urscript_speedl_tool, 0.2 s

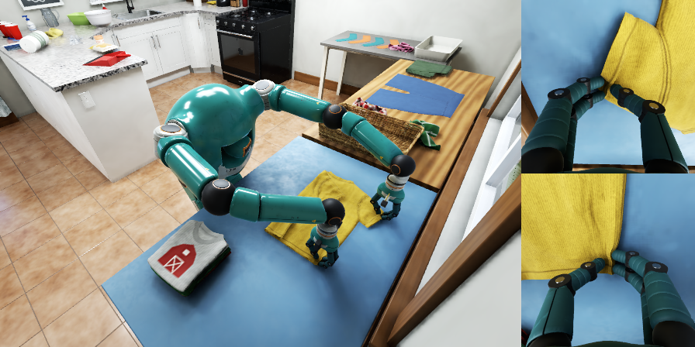R 172 776 448, -1 100 -1, 73 0 -68, 10, tips 0 -13 145, 12 13 147, -12 14 147. L 440 775 633, 0 100 1, -75 0 66, 7, tips 0 11 146, 12 -14 146, -12 -12 147. Base. Camera 1574, -2 66 75, 100 3 0

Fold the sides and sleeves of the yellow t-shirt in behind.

speedl(in_tool([-0.001, -0.010, -0.001, 0.00, 0.00, 0.00]), a=5) # right
rq_move(249) # right
set_thumb([0.000, 0.013, 0.001]) # right
set_index([0.000, -0.011, 0.000]) # right
set_middle([0.000, -0.011, 0.000]) # right
speedl(in_tool([-0.002, 0.013, 0.001, 0.00, 0.00, 0.00]), a=5) # left
rq_move(255) # left
set_thumb([0.000, -0.015, -0.001]) # left
set_index([0.000, 0.011, 0.000]) # left
set_middle([0.000, 0.012, 0.000]) # left
set_base([0.000, 0.000, 0.00])
